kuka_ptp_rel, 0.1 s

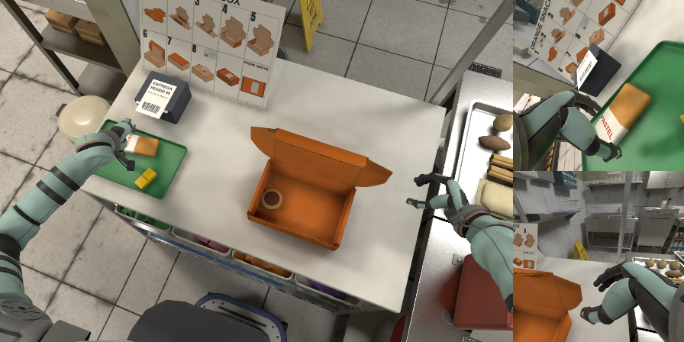R joints 64 84 -76 97 120 -25 44, 536 -298 231, 5 70 -72, 98 -16 -9, 40, tips 13 13 104, 18 65 106, 3 65 106. L joints 14 51 -18 93 42 -68 49, 490 439 38, 3 20 -98, -99 -14 -5, 65, tips 13 0 104, 18 -78 106, 3 -78 105. Torso joints 355. Base. Camera 182 -88 978, 35 15 -93, 36 -93 -2

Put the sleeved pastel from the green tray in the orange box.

R: GRIP(39.4)
L: PTP_REL {A1 -0.02, A2 -0.28, A3 -0.18, A4 -0.50, A5 -0.47, A6 0.57, A7 -0.19}
L: GRIP(65.2)
